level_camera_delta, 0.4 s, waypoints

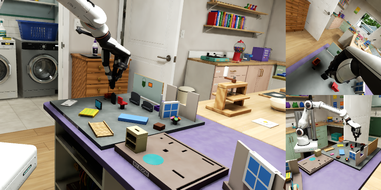R -119 233 1133, 3 100 4, 64 -5 76, 1, tips 22 54 176, 34 77 178, 9 76 178, -14 59 82, -31 59 74. Base. Camera 378, 2 26 96, 100 -10 0

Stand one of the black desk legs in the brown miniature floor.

R543484432500473500499t502518494i498492497m499490495r499502498l500500499 B500500500
